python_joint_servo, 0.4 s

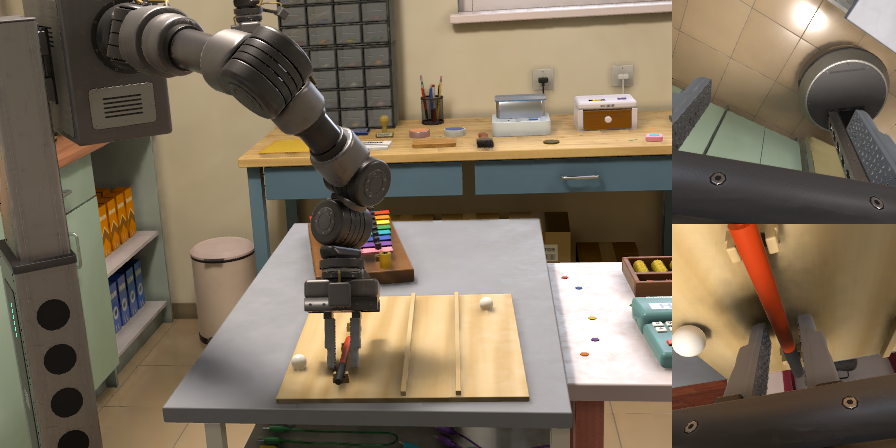R joints 73 83 -123 99 -61 -26 -127, 205 -670 825, -24 -36 -90, 83 -56 0, 24. L joints 129 38 -124 110 -72 25 136, 498 308 1156, 0 0 -100, -34 -94 0, 110. Torso joints 815. Base. Camera -386 -1871 1413, 43 86 -27, 89 -46 -7
right.servo_j([1.281, 1.445, -2.151, 1.733, -1.069, -0.449, -2.215])
right.gripper.move(0.024)
left.servo_j([2.252, 0.664, -2.168, 1.912, -1.262, 0.442, 2.382])
left.gripper.move(0.110)
torso.move(0.815)
base.move(0.000, 0.000, 0.000)

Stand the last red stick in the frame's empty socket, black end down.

right.servo_j([1.281, 1.443, -2.152, 1.734, -1.069, -0.449, -2.213])
right.gripper.move(0.000)
